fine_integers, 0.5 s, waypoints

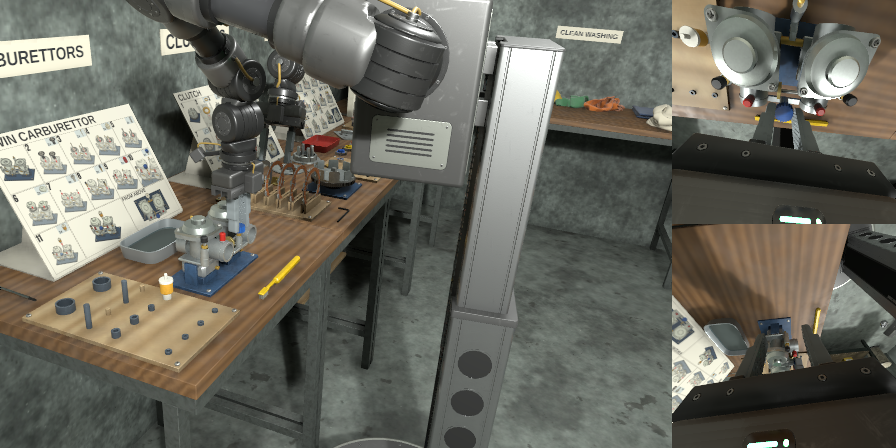R 378 -203 1048, 0 34 -94, -100 0 0, 48. L 376 25 973, 0 0 -100, -24 -97 0, 24. Base. Camera -11 989 1428, 18 -90 -40, -97 -22 6
37780,-20338,104841,-20270,20350,3549,4845,37618,2512,97290,31162,-3753,22,2387,0,0,0

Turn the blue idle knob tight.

37746,-20353,104776,-20272,20352,3546,4760,37631,2596,97306,31181,-3675,8,3887,-1,0,-3
